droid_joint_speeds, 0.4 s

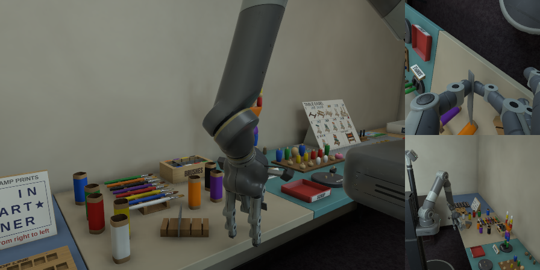R joints -47 34 6 132 -72 55 -29, 379 162 100, 33 -51 -79, -39 69 -61, 0, tips 0 -13 175, 30 94 177, 0 8 177, -30 94 176. Torso joints 745. Base. Camera -154 592 403, 87 -45 -20, -46 -89 0

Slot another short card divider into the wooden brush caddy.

[0.79, -0.32, -0.06, -0.11, 1.04, -0.45, -1.20, 1.00, 0.000, 0.000, 0.000, 0.000, 0.000, 0.000, 0.000, 0.000, 0.000, 0.000, 0.000, 0.000, 0.001, 0.000, 0.000, 0.000]
